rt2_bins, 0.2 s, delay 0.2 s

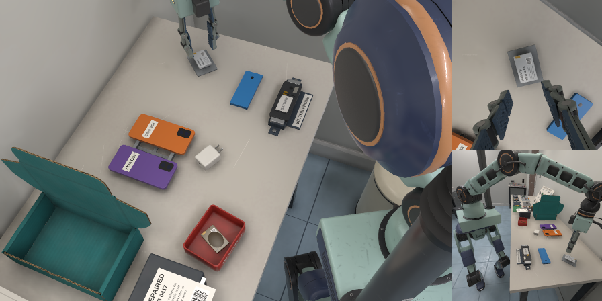R 592 340 95, 0 0 -100, 32 -95 0, 48. Base. Camera -219 337 917, 52 -2 -85, -12 -99 -5

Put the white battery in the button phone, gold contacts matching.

0 129 128 122 128 128 128 166 128 128 128
